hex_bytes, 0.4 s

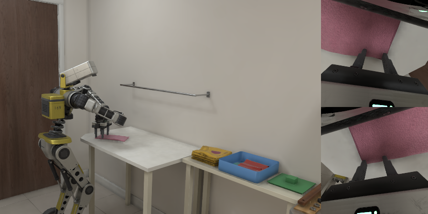R -478 625 2272, -1 100 0, 97 1 -23, 46. L -453 624 2371, 0 100 0, -97 0 23, 46. Base. Camera 649, 1 16 99, 100 -4 0

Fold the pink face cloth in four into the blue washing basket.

80180083C8008008009427FF800847800800800955800800800
